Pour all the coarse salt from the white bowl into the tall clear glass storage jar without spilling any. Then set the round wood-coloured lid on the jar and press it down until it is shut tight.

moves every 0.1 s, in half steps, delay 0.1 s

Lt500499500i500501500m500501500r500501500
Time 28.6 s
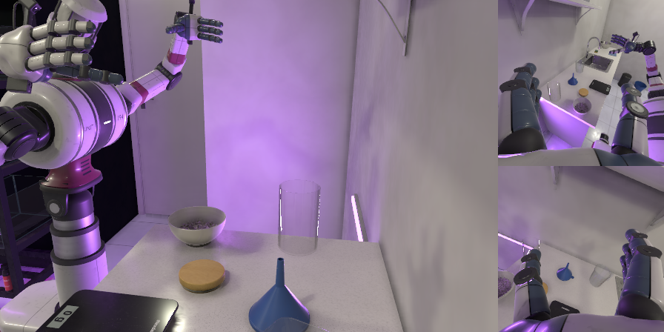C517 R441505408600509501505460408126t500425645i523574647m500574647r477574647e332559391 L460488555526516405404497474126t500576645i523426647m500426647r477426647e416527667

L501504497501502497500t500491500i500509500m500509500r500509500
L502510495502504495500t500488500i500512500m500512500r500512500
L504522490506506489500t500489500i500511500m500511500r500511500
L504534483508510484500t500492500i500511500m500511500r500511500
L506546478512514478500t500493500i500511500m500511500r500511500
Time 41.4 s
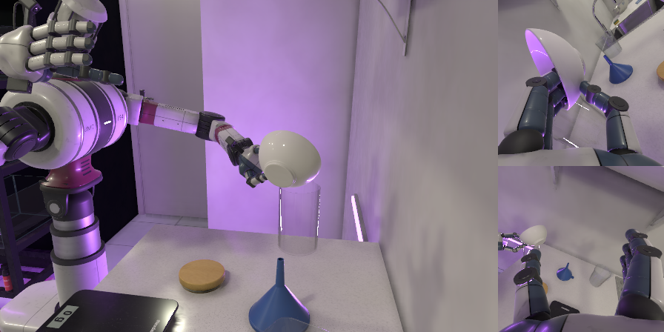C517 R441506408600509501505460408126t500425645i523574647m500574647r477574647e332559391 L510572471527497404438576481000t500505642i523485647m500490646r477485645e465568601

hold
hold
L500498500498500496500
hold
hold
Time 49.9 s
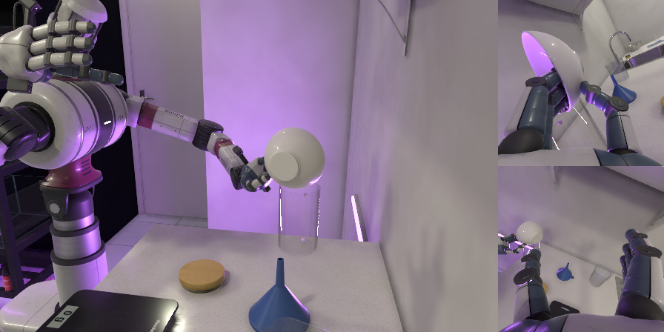C517 R441506408600509501505460408126t500425645i523574647m500574647r477574647e332559391 L512573473526468409427555460000t500505642i523484647m500490646r477486645e463576596

hold
hold
hold
hold
hold
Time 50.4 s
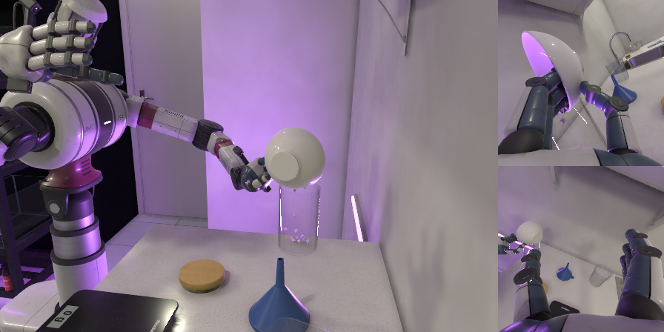C517 R441506408600509501505460408126t500425645i523574647m500574647r477574647e332559391 L512573473526468409427555460000t500505642i523484647m500490646r477486645e463576596

hold
hold
hold
hold
hold
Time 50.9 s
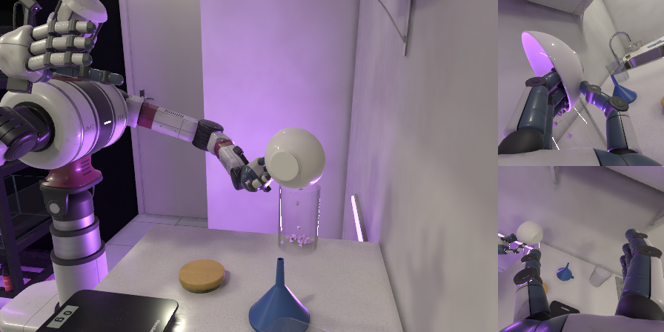C517 R441506408600509501505460408126t500425645i523574647m500574647r477574647e332559391 L512573473526468409427555460000t500505642i523484647m500490646r477486645e463576596

hold
hold
hold
hold
hold
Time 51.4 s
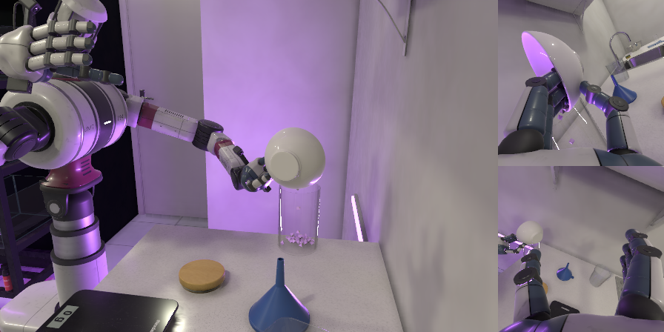C517 R441506408600509501505460408126t500425645i523574647m500574647r477574647e332559391 L512573473526468409427555460000t500505642i523484647m500490646r477486645e463576596

hold
hold
hold
hold
hold
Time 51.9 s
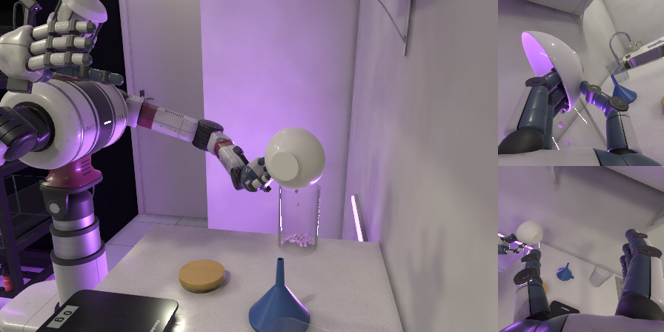C517 R441506408600509501505460408126t500425645i523574647m500574647r477574647e332559391 L512573473526468409427555460000t500505642i523484647m500490646r477486645e463576596

hold
hold
L497496499497500499500
hold
L500496500496500500500
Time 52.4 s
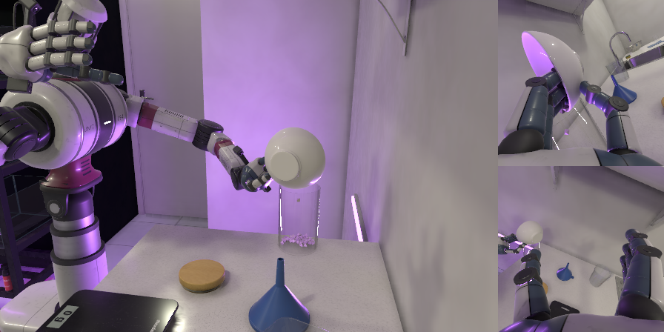C517 R441506408600509501505460408126t500425645i523574647m500574647r477574647e332559391 L512573473526467409427555460000t500505642i523484647m500490646r477486645e463576596

hold
L500496500496502500500
L499496498496502500500
L499494498496500500500
L500496500496500500500
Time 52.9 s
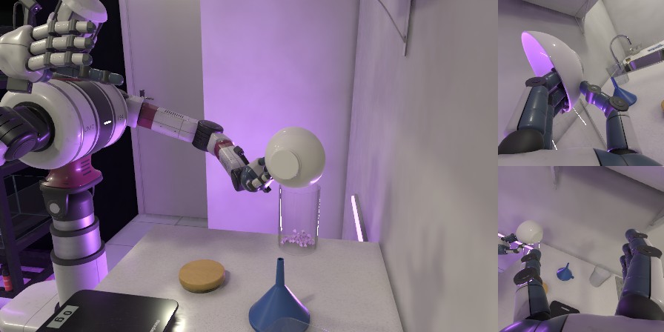C517 R441506408600509501505460408126t500425645i523574647m500574647r477574647e332559391 L512573473525465410426553459000t500505642i523484647m500490646r477486645e463577595

L500496500496500500500
L500496500496500500500
L500496500496500500500
L500496500496500500500
L498496501496500500500
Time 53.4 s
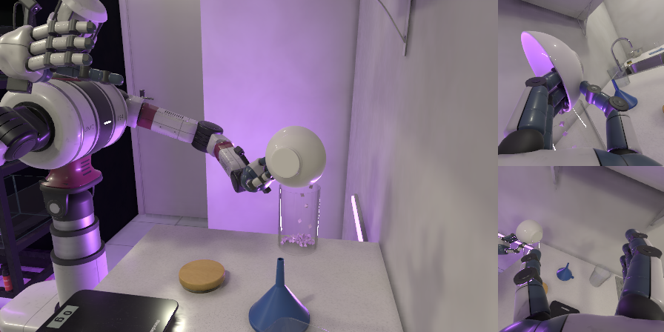C517 R441506408600509501505460408126t500425645i523574647m500574647r477574647e332559391 L512572473526463411425550457000t500505642i523484647m500490646r477486644e463577594

L498496501496502500500
L500498500496502500500e497508497
L500498500496500500500e496510495
L500498500496500500500e497504497
L500496500496500500500e498500496
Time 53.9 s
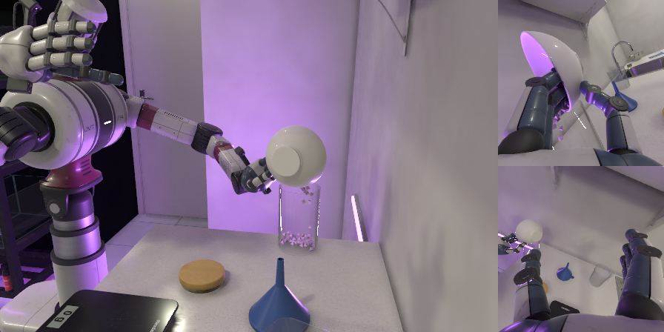C517 R441505408600509501505460408126t500425645i523574647m500574647r477574647e332559391 L512572473526460412424548456000t500505642i523484647m500490646r477486644e462579594

L501496502496500500500e499504498
L501498502496500502500e498504501
Le497502499
L500496500496500500500
hold
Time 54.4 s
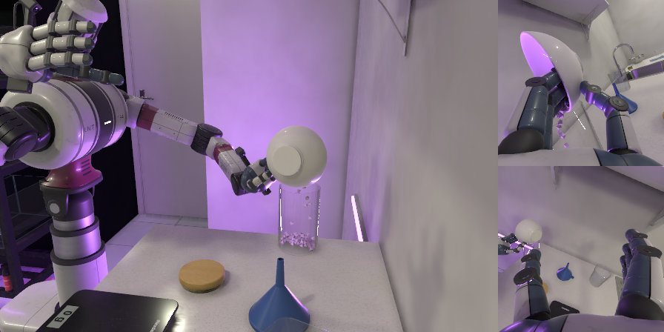C517 R441505408600509501505460408126t500425645i523574647m500574647r477574647e332559391 L513572473526459413423546455000t500505642i523484647m500490646r477486644e462579593

L501498502496502500500
L501498502496502500500
L498496501496500500500
L498496501496500502500
hold
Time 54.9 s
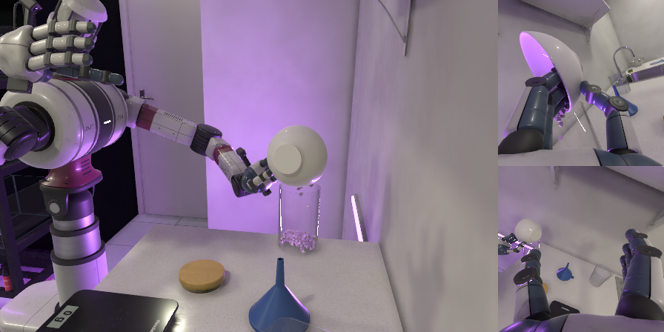C517 R441506408600509501505460408126t500425645i523574647m500574647r477574647e332559391 L513572473526456414422543454000t500505642i523484647m500490646r477486644e462580593

L500498500496500500500
L500498500496500500500
L500498500496500500500
L501496502496500500500
L500496500496500500500
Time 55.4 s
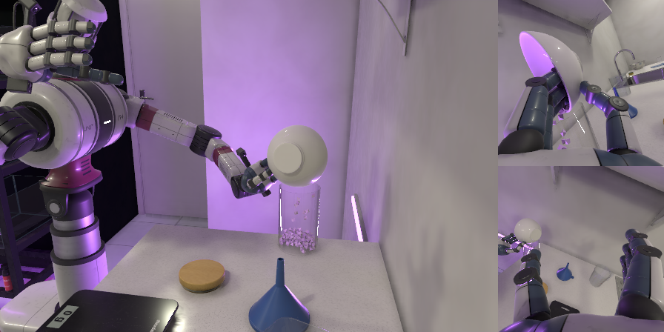C517 R441506408600509501505460408126t500425645i523574647m500574647r477574647e332559391 L513572474527454415422541453000t500505642i523484647m500490646r477486644e461581592

L500496500496500500500
L500498500496502502500
hold
L501496502497500499500
L498496501496500500500
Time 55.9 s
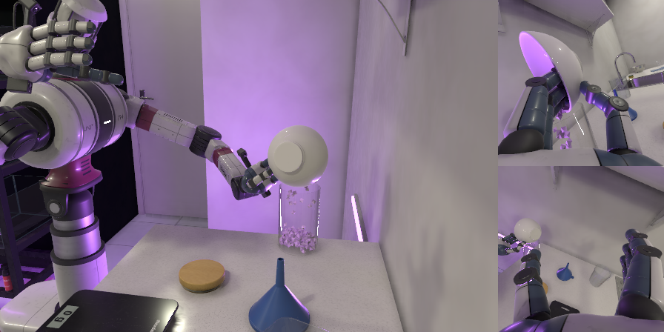C517 R441506408600509501505460408126t500425645i523574647m500574647r477574647e332559391 L513571474527452416421538453000t500505642i523484647m500490646r477486644e461581591

hold
L500498500
hold
hold
hold
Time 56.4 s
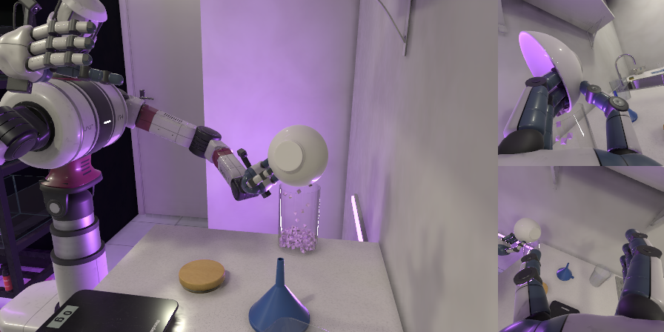C517 R441506408600509501505460408126t500425645i523574647m500574647r477574647e332559391 L513571474527451417420537452000t500505642i523484647m500490646r477486644e461581591

hold
hold
hold
hold
hold
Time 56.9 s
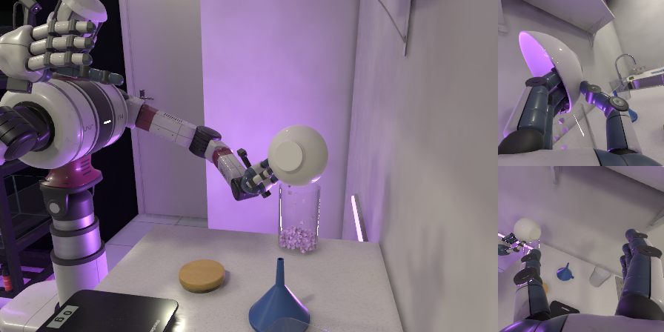C517 R441506408600509501505460408126t500425645i523574647m500574647r477574647e332559391 L513571474527451417421537452000t500505642i523484647m500490646r477486644e461581591

hold
hold
hold
hold
hold
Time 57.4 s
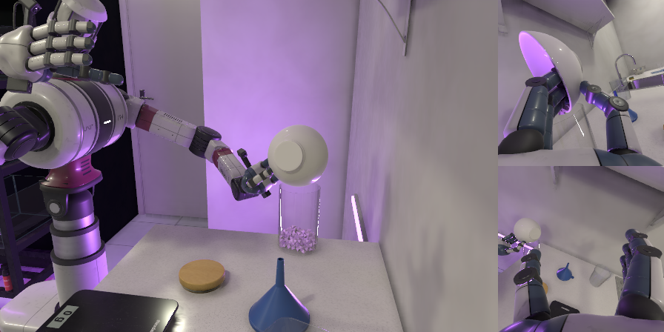C517 R441506408600509501505460408126t500425645i523574647m500574647r477574647e332559391 L513571474527451417421537452000t500505642i523484647m500490646r477486644e461581591

hold
hold
hold
hold
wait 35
L500498500497500499500
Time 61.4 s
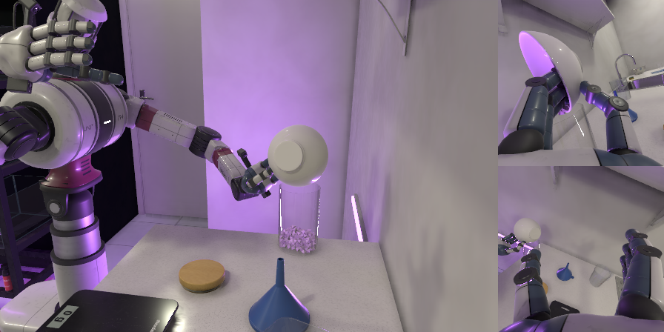C517 R441506408600509501505460408126t500425645i523574647m500574647r477574647e332559391 L513571474527451417421537452000t500505642i523484647m500490646r477486644e461581591

L500498500496500502500
L500498500496500502500
L498498501496500502500
L498498501496500500500
L500498500496500500500
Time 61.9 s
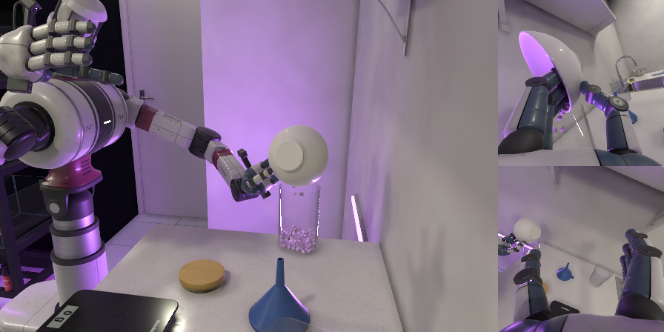C517 R441506408600509501505460408126t500425645i523574647m500574647r477574647e332559391 L513571474528450418420534451000t500505642i523484647m500490646r477486644e461582590

L500498500496500502500
L500498500496500502500
L500498500496500502500
L500498500496500502500
L500498500496502500500
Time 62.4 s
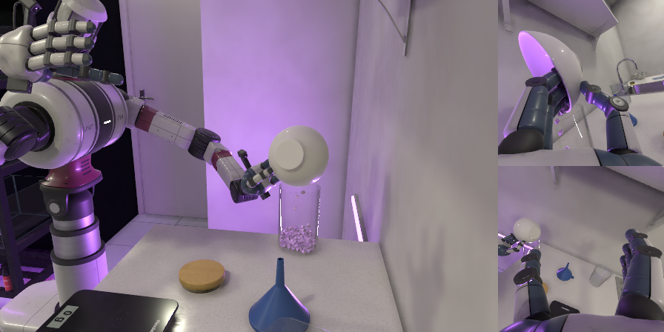C517 R441505408600509501505460408126t500425645i523574647m500574647r477574647e332559391 L513571474529448420419531450000t500505642i523484647m500490646r477486644e460583590

L498496501496502500500
L498496501496500500500
L500498500496500502500
L500498500496500502500
L501496502496500500500
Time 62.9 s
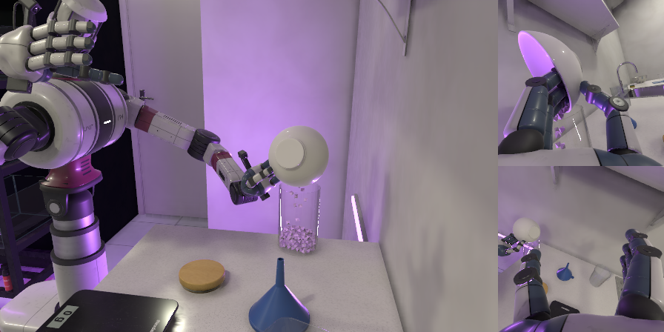C517 R441505408600509501505460408126t500425645i523574647m500574647r477574647e332559391 L513571475529446421418528450000t500505642i523484647m500490646r477486644e460584589

L501496502494500500500
hold
L500498500496500502500
L501498502496500502500
L501498502496500500500
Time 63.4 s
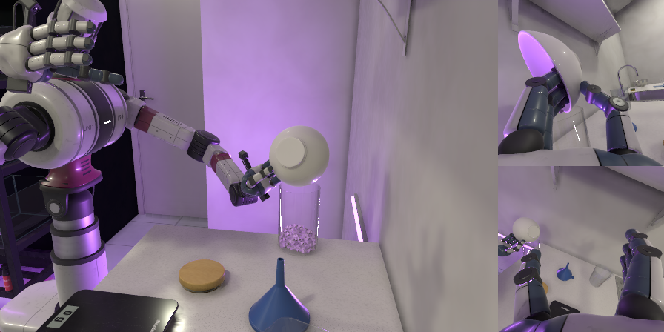C517 R441506408600509501505460408126t500425645i523574647m500574647r477574647e332559391 L514570475530443423418525449000t500505642i523484647m500490646r477486644e460585588

L500496500496500500500
L500496500496500502500
L498496501496500502500
L498496501496500500500
L500496500496500500500
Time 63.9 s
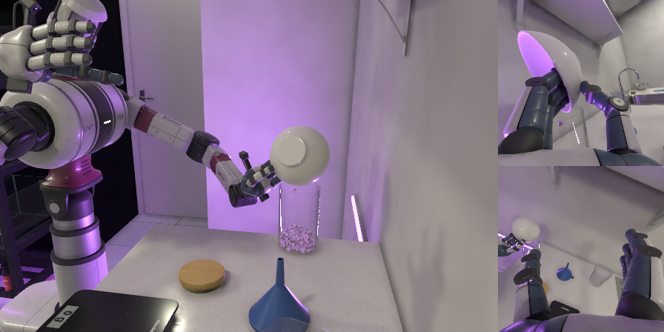C517 R441505408600509501505460408126t500425645i523574647m500574647r477574647e332559391 L514570475531441425417522448000t500505642i523485647m500490646r477486644e459585587

L500498500496500500500
L501496502496500502500e496510500
L501496502496500502500
L501496502496500500500
L500496500494500500500
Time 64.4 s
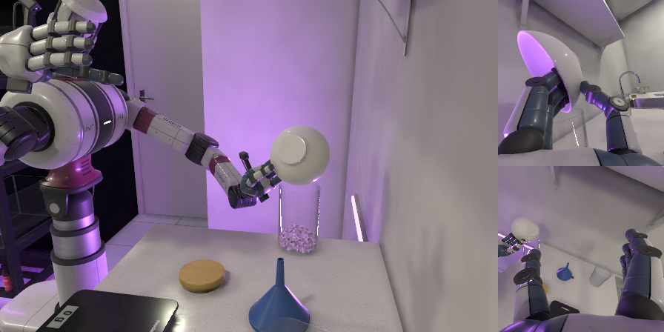C517 R441506408600509501505460408126t500425645i523574647m500574647r477574647e332559391 L514570476532439427417519448000t500505642i523485647m500490646r477486644e459587586

L500496500
L501496502496500502500
L501496502496500502500
hold
L500498500497500499500
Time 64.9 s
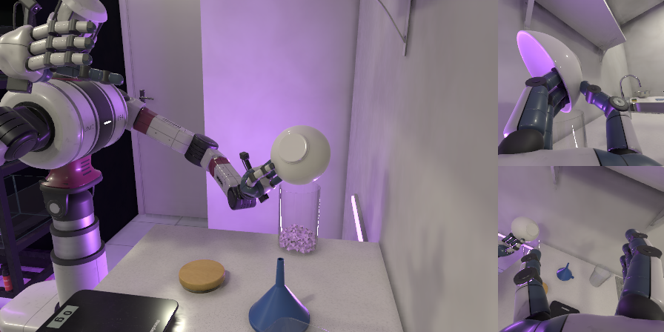C517 R441505408600509501505460408126t500425645i523574647m500574647r477574647e332559391 L514569476533437430417515447000t500505642i523485647m500490646r477486644e458588585

L499498498501500497500
L500500496508500494500
L501502493518500490500
L501504493523498488500
L501504491529498486500
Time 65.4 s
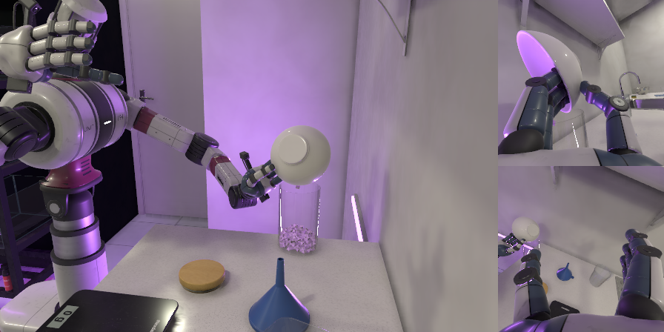C517 R441506408600509501505460408126t500425645i523574647m500574647r477574647e332559391 L514570475531442425418523448000t500505642i523485647m500490646r477486644e460585587

L499506487532498484500
L499508487532498484500
L497506488532498484500e508476520
L496504491533496486500e508476525
L492498492534494488500e509474527
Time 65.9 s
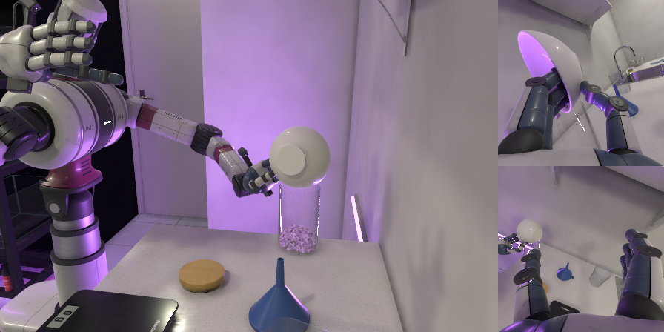C517 R441506408600509501505460408126t500425645i523574647m500574647r477574647e332559391 L514572472527462411423547457000t500505642i523485647m500490646r477486644e463577593

L491494493535494490500e506474526
L492488492534496492500e505478522
L491486493534494494500e501494517
L487486490535494496500e492524506
L485482491535496496500e482552488
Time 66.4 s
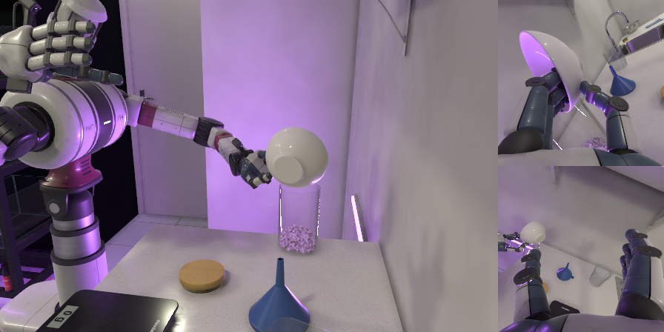C517 R441506408600509501505460408126t500425645i523574647m500574647r477574647e332559391 L512571469530490405429564471000t500505642i523485647m500490646r477486644e463576598

L488482492533494497500e483548475
L488482492533492497500e495520472
L492482490533488497500
L492482490533488497500
L489484489531488496500
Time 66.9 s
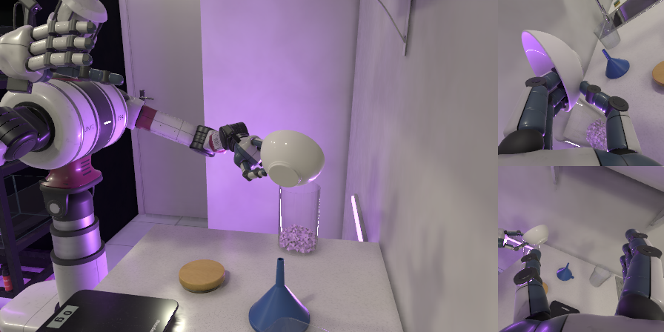C517 R441506408600509501505460408126t500425645i523574647m500574647r477574647e332559391 L509568467537520409432572488000t500505642i523485647m500490646r477486645e463578591

L492492492518492497500
L497496497506496500500
hold
hold
hold
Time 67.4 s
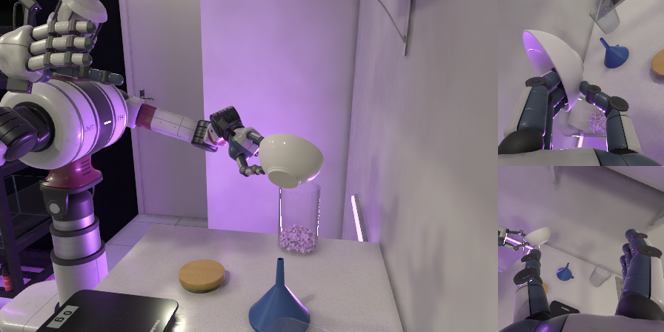C517 R441506408600509501505460408126t500425645i523574647m500574647r477574647e332559391 L508567466541530414433574494000t500505642i523485647m500490646r477486645e464575588

L496494495512496497500
L492490490526490494500
L488488486531488491500
L488490488533488491500
L492490490532490489500e506450456
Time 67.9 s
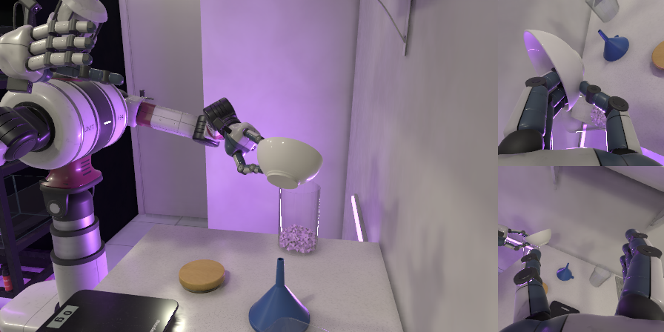C517 R441505408600509501505460408126t500425645i523574647m500574647r477574647e332559391 L507565464548543424436577503000t500505642i523485647m500490646r477486645e466565581

L494492492531490487500e502454458
L495494493531492485500e501456461
L496494495529494486500e499460466
L497496499523496488500
L498498501516498491500
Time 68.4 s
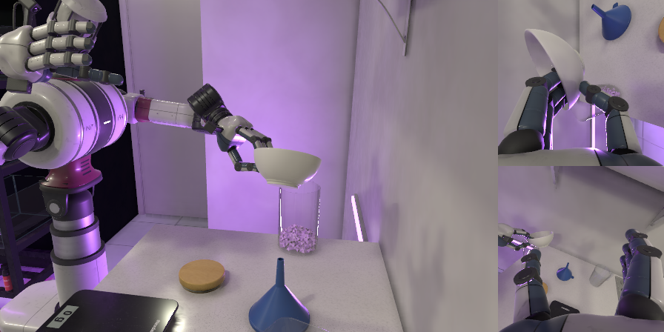C517 R441505408600509501505460408126t500425645i523574647m500574647r477574647e332559391 L506564463559556442444580521000t500505642i523485647m500490646r477485645e466555572

hold
L502498499496500502500
L504498500484500509500
L503498501475500513500
L503500503471500514500
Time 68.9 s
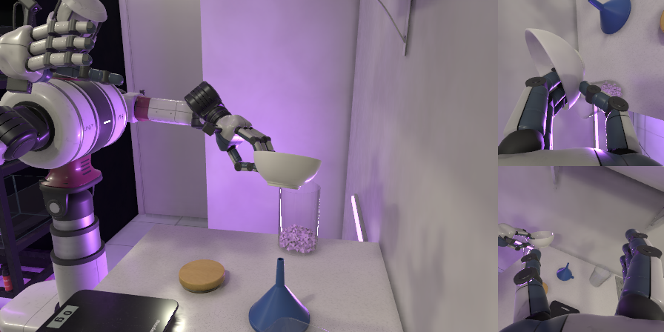C517 R441506408600509501505460408126t500425645i523574647m500574647r477574647e332559391 L506564463558557441442579520000t500505642i523485647m500490646r477485645e466556573

L503500503468500516500e498544522
L504498505466500518500
L503498507466500518500
L504496509468498518500
L504496509469498519500e493544520
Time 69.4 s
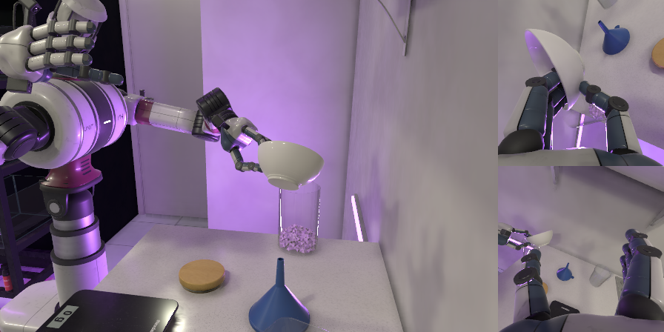C517 R441506408600509501505460408126t500425645i523574647m500574647r477574647e332559391 L507564463549547427429571498000t500505642i523485647m500490646r477485645e465567580

L505498511467498520500e491546519
L505500513467500520500e489544520
L505496513469500519500e489540520
L506500515470500521500
L506502515470500521500e491530525
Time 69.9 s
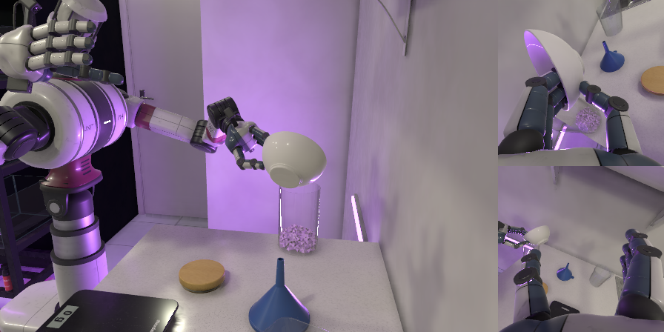C517 R441506408600509501505460408126t500425645i523574647m500574647r477574647e332559391 L508564466542534416417552480000t500505642i523485647m500490646r477485645e463577585

L509500516467500520500e493520531
L507500517469502519500t500476485r500513495
L507502517469504519500
L510500518468504518500e489522526
L510500520466504518500e493512531
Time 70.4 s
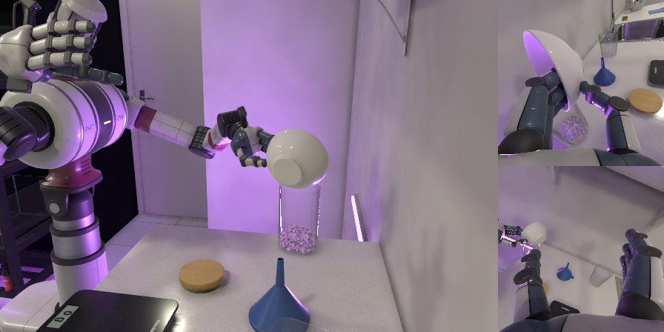C517 R441505408600509501505460408126t500425645i523574647m500574647r477574647e332559391 L510564470535518408408527470000t500505642i523484647m500490646r477486645e460583592

L509498522468504518500
L508500518469506515500
L509498516472506512500
L508496514476504510500
L505496513480502508500
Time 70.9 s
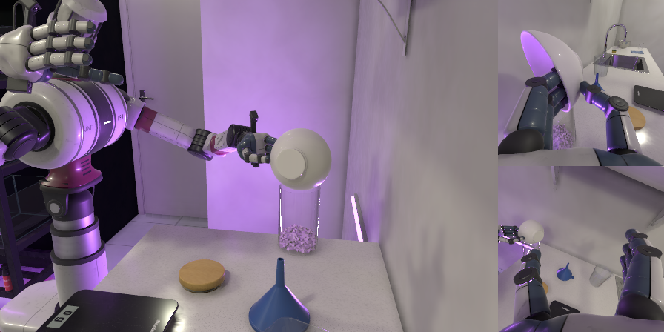C517 R441506408600509501505460408126t500425645i523574647m500574647r477574647e332559391 L513563475530498405405505470000t500505642i523484647m500490646r477486645e459586598

L505498511482502508500
L506498508483502505500
L503498507484502504500
L501498508487500505500
L501498508487500505500
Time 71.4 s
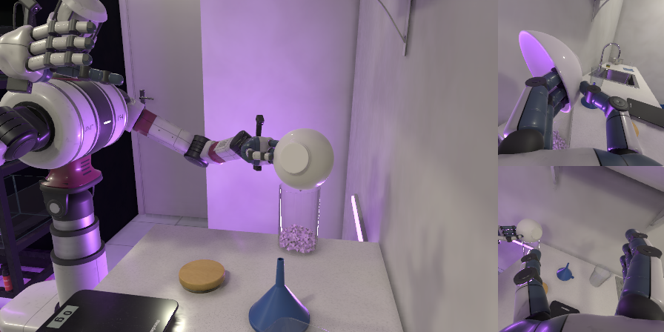C517 R441506408600509501505460408126t500425645i523574647m500574647r477574647e332559391 L514563478529486405404494472000t500505642i523484647m500490646r477486645e455593596

L503498507486500504500e485524489
L502498506486500504500e486522488
L502498506488500503500
L502500506487502505500
L503498507487502505500
